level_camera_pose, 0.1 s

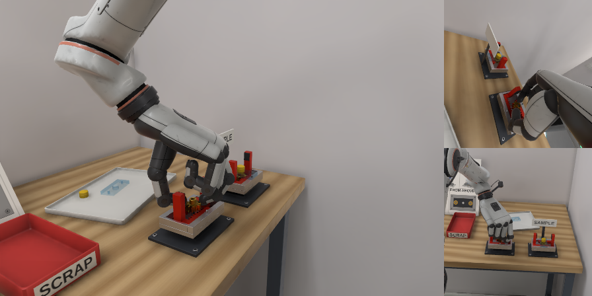R -47 252 484, 1 100 -1, 97 0 23, 9, tips 25 44 155, 25 85 156, 9 64 89, -15 61 79, -31 60 72. Camera 299, 0 28 96, 100 0 0
R488563371501600499597500523009t500500500i500500500m500500500r500500500l500500500

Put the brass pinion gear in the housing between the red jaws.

R488563371501600499594500534000t500507498i501492496m500499501r499500500l501500500
